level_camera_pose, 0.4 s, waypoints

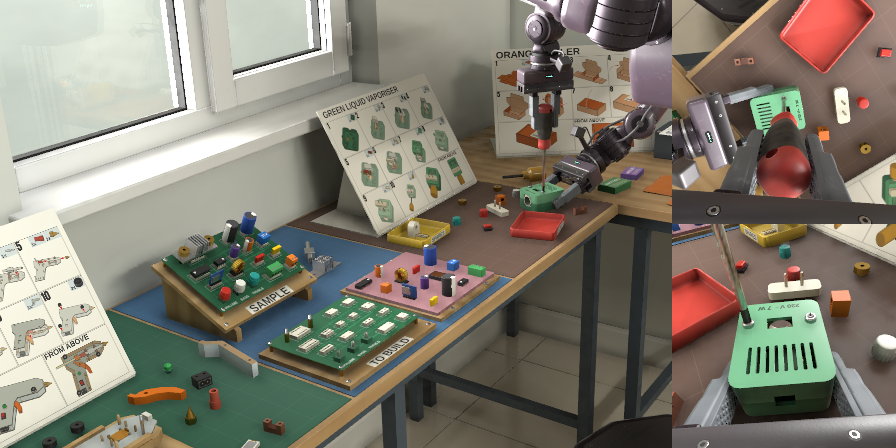R 441 721 1982, -81 45 -38, -42 0 91, 66. L 424 531 1944, 1 100 0, -99 1 -15, 33. Base. Camera 1478, -2 36 93, 100 6 0
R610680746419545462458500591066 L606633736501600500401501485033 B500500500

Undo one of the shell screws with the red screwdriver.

R610680746419545462458501591056 L606631736501600500401501488023
